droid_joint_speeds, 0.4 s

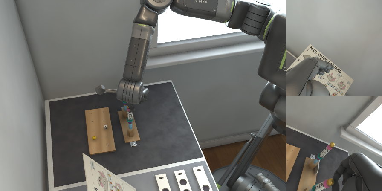R joints 111 45 -148 90 105 -87 174, 378 -423 155, -2 -1 -100, -78 -62 2, 0, tips 15 41 106, 19 50 108, 7 45 62, -11 43 56, -22 42 51. L joints 32 30 -11 105 83 -56 51, 511 106 386, -5 -98 -17, -100 5 1, 96, tips 15 12 123, 21 -106 124, 4 -106 125, -13 -107 122, -28 -104 102. Torso joints 353. Base. Camera 944 234 1088, -48 -51 -71, -73 69 0

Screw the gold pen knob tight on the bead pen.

[0.00, 0.00, 0.00, 0.00, 0.00, 0.00, 0.00, 0.88, -0.005, -0.062, 0.019, -0.009, 0.069, 0.020, 0.000, -0.001, 0.015, 0.002, -0.006, 0.019, 0.001, -0.005, 0.013, 0.00, 0.00, 0.00, 0.00, 0.00, 0.00, 0.00, 0.00, 0.000, 0.000, 0.000, 0.000, 0.000, 0.000, 0.000, 0.000, 0.000, 0.000, 0.000, 0.000, 0.000, 0.000, 0.000, 0.000, 0.000, 0.000, 0.000]
